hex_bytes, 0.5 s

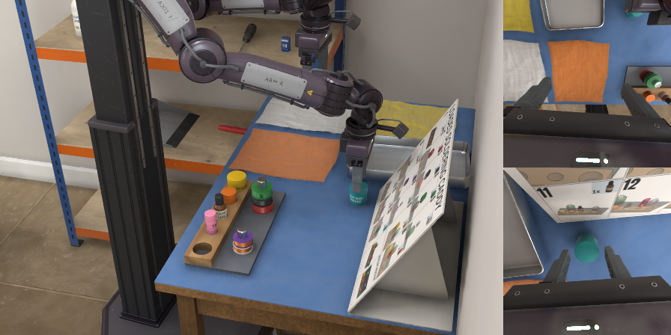R 207 913 1364, 0 100 0, -29 0 -96, 54. L 119 731 1530, 0 100 0, -37 0 -93, 110. Base. Camera 1755, -2 54 84, 100 4 0

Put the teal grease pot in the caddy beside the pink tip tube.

80080A941800800800892800800800800800800000800800800
